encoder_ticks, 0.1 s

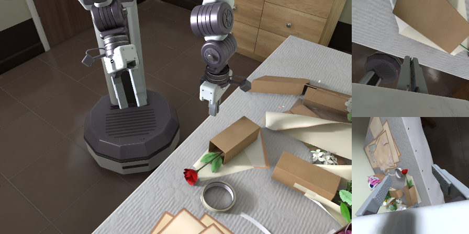R joints 102 5 -96 90 -73 -26 54, 636 53 179, 63 13 -77, -65 -45 -61, 104. L joints 105 29 -124 71 -68 19 1, 605 289 67, 2 1 -100, 76 -65 0, 6. Torso joints 588. Camera 1222 85 704, -70 10 -71, 15 99 -1
3213,2104,953,3076,1216,1748,2665,104,3241,2381,635,2858,1274,2266,2064,6,588

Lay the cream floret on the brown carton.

3213,2104,952,3076,1217,1749,2664,104,3244,2357,607,2789,1281,2302,1979,7,588
